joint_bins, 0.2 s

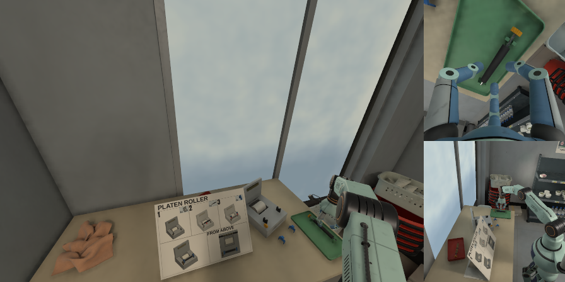R joints 50 66 47 3 65 35, 437 -528 904, 0 0 -100, 6 -100 0, 46, tips 0 -31 147, 27 16 147, -27 16 147. Torso joints 321. Base. Camera 58 187 1609, 89 -23 -39, -25 -97 0

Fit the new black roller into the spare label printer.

128 132 124 126 128 131 83 128 128 128 128 128 128 128 128 128 128 128 128 128
